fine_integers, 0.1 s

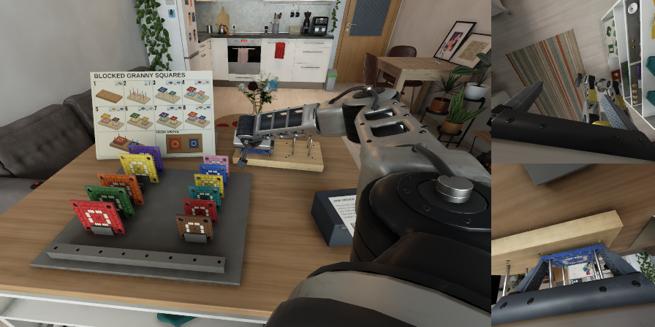R 478 -648 44, 32 -64 -70, 89 45 0, 97. L 290 330 241, 0 0 -100, 0 -100 0, 110. Base. Head -53 34. Camera 93 -71 448, 49 -66 -56, -80 -60 0
47849,-64810,4354,12662,20478,-5351,9700,28997,32989,24073,31415,14,19,11000,0,0,0,-9318,5957

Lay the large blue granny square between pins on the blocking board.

47847,-64811,4354,12656,20477,-5333,11000,29029,32957,24080,31417,13,16,11000,1,-1,-2,-9297,5955
